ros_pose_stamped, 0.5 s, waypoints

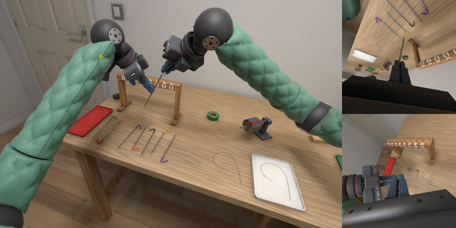R 761 111 339, 65 35 -68, 4 -90 -43, 4. L 782 161 265, 9 -56 -83, 99 -3 13, 3. Camera 221 248 552, 79 -23 -57, -25 -97 5
right_pose: {position: {x: 0.7609, y: 0.1111, z: 0.3390}, orientation: {x: -0.914, y: 0.059, z: -0.341, w: 0.211}}
right_gripper: {position: 0.0041}
left_pose: {position: {x: 0.7818, y: 0.1612, z: 0.2653}, orientation: {x: 0.697, y: 0.653, z: -0.164, w: 0.246}}
left_gripper: {position: 0.0032}

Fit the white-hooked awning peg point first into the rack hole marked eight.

right_pose: {position: {x: 0.7607, y: 0.1116, z: 0.3384}, orientation: {x: -0.914, y: 0.061, z: -0.343, w: 0.208}}
right_gripper: {position: 0.0004}
left_pose: {position: {x: 0.7823, y: 0.1630, z: 0.2673}, orientation: {x: 0.697, y: 0.653, z: -0.164, w: 0.246}}
left_gripper: {position: 0.0402}
